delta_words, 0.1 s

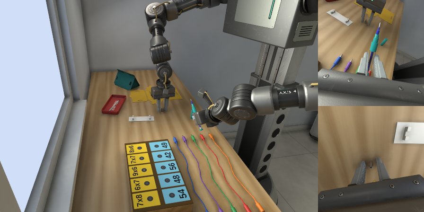R 34 558 983, 0 100 0, -94 0 -34, 28. L 171 470 770, -27 59 76, 90 -12 41, 13. Base. Camera 1323, 1 48 88, 100 -3 0

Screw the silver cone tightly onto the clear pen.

R right 0 close 28 L close 13 B500500500
